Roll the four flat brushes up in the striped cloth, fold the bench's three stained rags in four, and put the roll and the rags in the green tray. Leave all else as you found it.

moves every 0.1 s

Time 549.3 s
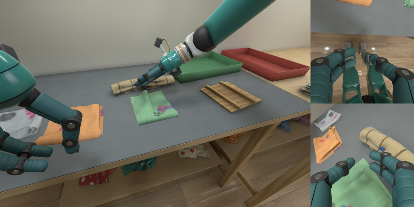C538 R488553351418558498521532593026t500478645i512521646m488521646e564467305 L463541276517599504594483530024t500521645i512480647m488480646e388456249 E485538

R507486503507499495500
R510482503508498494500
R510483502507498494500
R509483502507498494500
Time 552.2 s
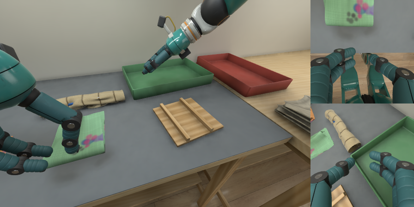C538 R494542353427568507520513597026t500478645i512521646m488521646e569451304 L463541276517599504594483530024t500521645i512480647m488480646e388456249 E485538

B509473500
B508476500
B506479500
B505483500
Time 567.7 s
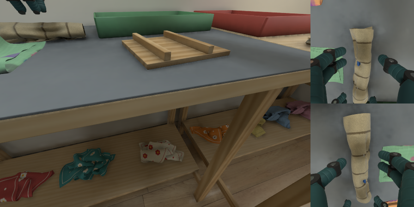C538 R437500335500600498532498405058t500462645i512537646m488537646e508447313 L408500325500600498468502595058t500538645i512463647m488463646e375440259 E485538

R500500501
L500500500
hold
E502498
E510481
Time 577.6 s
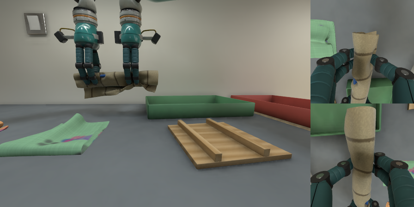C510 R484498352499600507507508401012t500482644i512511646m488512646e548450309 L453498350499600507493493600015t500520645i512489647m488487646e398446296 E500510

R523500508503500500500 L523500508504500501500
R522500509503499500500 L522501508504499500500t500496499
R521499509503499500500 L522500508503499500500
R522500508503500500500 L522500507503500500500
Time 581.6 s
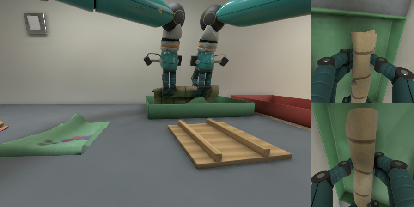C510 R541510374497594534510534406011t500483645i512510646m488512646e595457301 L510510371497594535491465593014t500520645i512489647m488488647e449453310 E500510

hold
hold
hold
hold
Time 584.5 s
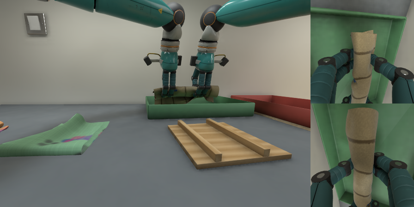C510 R541510375497594534510534406010t500483644i512510646m488511646e595458302 L510510371497594535491465593013t500519645i512490647m488488646e450453310 E500510

R499505508 L500506507
R499504508 L499506507
R499504508 L499505507
R500504508 L500504508
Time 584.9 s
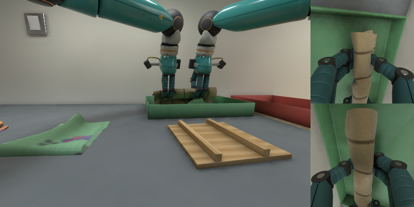C510 R541512378497594534510534406010t500483644i512509646m488512646e593459303 L510513375497594534491465593012t500519645i512490647m488488646e451455310 E500510

R500505508 L500505508
R500505508 L500505507
R499505507 L500505507
R499504507 L499505507t500497499
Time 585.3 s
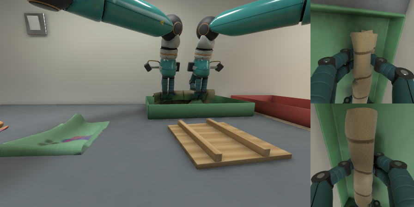C510 R540515381497594534510534406010t500483644i512509646m488512646e590461304 L510515378497594534491465593012t500519645i512490647m488488646e454457310 E500510

R499504507 L499505507m500502499
R500504507 L500505507
R500504507 L500504506
R499504506 L499504506
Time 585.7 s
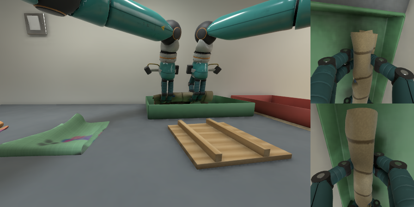C510 R540517384497594534510534406010t500483644i512509646m488512646e587462305 L510517381497594534491465593012t500519645i512490647m488489646e457459310 E500510

R499503506 L499504506
R500503507 L500504506t500496499
R500504507 L500504506i500504498
R499504506 L499505506
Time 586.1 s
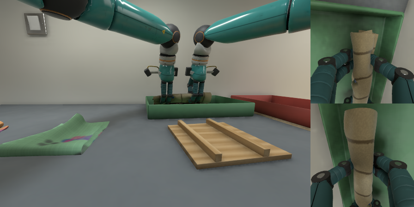C510 R540519387497594534510534406010t500483644i512509646m488512646e585463307 L510518384497594535491465593012t500518645i512490647m488489646e460461309 E500510

R499504506 L499505506
R500504507 L499504507
R500504507 L500504507
R500503506 L500504506m500502500
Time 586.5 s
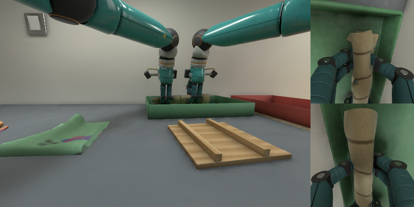C510 R540520390497594534510534406010t500483644i512509646m488512646e582465308 L509521387497594534491465593012t500518645i512490647m488489646e464463308 E500510

R500502503
R500501501501500500500
R500500500
hold
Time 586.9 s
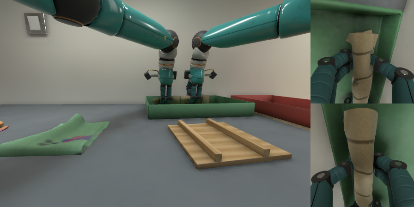C510 R540521391497594534510534407010t500483644i512509646m488512646e582465308 L509521387497594535491465593012t500518645i512490647m488489646e465464308 E500510

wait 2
Rt500501500i500501500m500498500 Lt500497500i500502499m500501500
Rt500498500i500506500m500503500 Lt500501500i500496500m500496500
R500499500t500494501i500512501m500509500 Lt500504501i500490500m500490501
Rt500493501i500513501m500511500 Lt500506500i500488499m500489500
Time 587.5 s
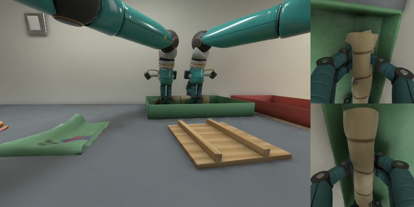C510 R540521391497594534510534407016t500481645i512514646m488514646e582465308 L509521387497594535491465593016t500519645i512486647m488486646e465464308 E500510

Rm500510500 Li500490500m500491500
Rm500508500 L500500500499500500500
Rm500503500 Lt500501500i500495501
Rm500501500 L501500500i500495501
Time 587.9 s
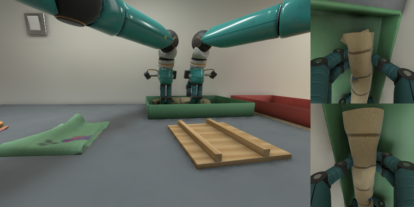C510 R540521391497594534510535407031t500476646i512523647m488525646e582465308 L509521387497594534491466594028t500524645i512479646m488478646e466464308 E500510

Rm500499500 Li500495501
R500500499 Li500495501
Rm500499500 L500500499
R500499499m500499500 Li500495501
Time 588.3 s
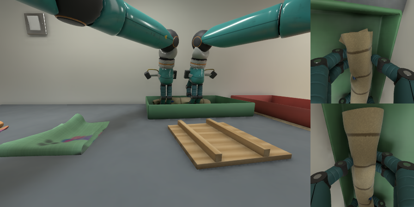C510 R540521391497594534510535407031t500476646i512523647m488524646e582465308 L509521387497594534491466594030t500524645i512477646m488477646e466464308 E500510

Rt500493500i500507500m500507500 L500500500t500507500i500487501m500492500
Rm500507500 L500499500i500486501
R500499500 Li500486500
Lt500503500i500488500
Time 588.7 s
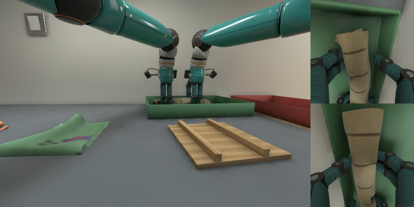C510 R540520391497594534510535407043t500470646i512529647m488530647e582465308 L509520387497594534491466594043t500530645i512470646m488470646e466464308 E500510

hold
Li500492501
hold
R500500500 Li500494502
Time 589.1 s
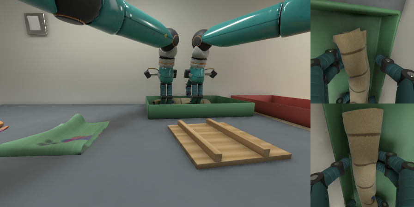C510 R540520391497594534510535407044t500469646i512530647m488531646e582465308 L509520387497594534491466594046t500531645i512467646m488469646e466464308 E500510

L500501499
R500499499 Li500495502
L500501500
R500499500 L500501500i500496502
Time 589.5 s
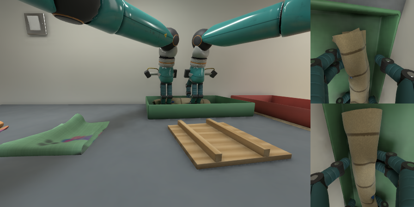C510 R540520390497594534510535407044t500469646i512530647m488531646e582464308 L509520387497594534491466594046t500531645i512467647m488469646e465463308 E500510

R500498500t500499500i500501500m500501500 L500499500t500501500i500495501
R500495500 L500497500i500496501
R500494500e499492500 L500495500
R500493500t500499500e499493500 L499493500i500500501
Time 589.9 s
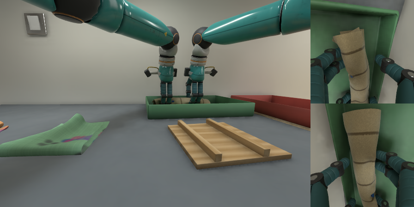C510 R540518390497594534510534407046t500468646i512531647m488531646e582463307 L509518387497594534491466594049t500532645i512464648m488469646e465463308 E500510

R500493500 L499493500i500504499
R501495500 L500494500i500505499
R501493500t500495500i500505500m500505500 L500493500t500505500i500500499m500495500
R500491499 L500491499
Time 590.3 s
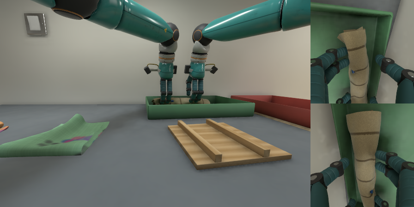C510 R540515390497594534510534407048t500467646i512532647m488532646e582462307 L509516387497594534491466594048t500533645i512467647m488468646e465461308 E500510

R499491499 L500490499
R500491499 L500491499
R500491499 L500492499
R500491499 L500491499
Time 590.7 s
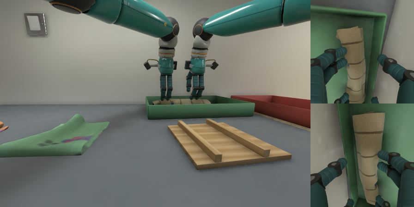C510 R540511390497594534510535407056t500463646i512536647m488536646e582460307 L509511386497594534491466594055t500537645i512465647m488464646e465459308 E500510

R500490497 L500489497
R500487493 L500487493
R500486490 L500485490
R500485489 L500485489
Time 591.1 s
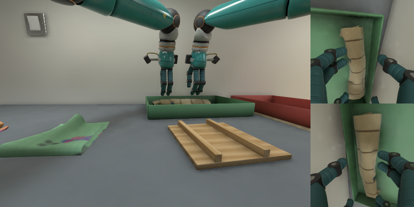C510 R540506387497594535510535407056t500463646i512536647m488536646e585457306 L509506383497594534491466593055t500537645i512465647m488464646e461455308 E500510

R500485489 L501485490
R500486490 L501485490500500500500
R500489492 L500488492
hold
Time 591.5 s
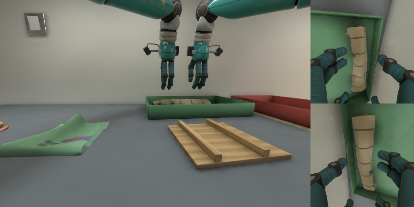C510 R540500383497594535510535407056t500463646i512536647m488536646e587454304 L509500379497594534491465593055t500537645i512465647m488464646e457451308 E500510

hold
hold
hold
R500499500 L500499499
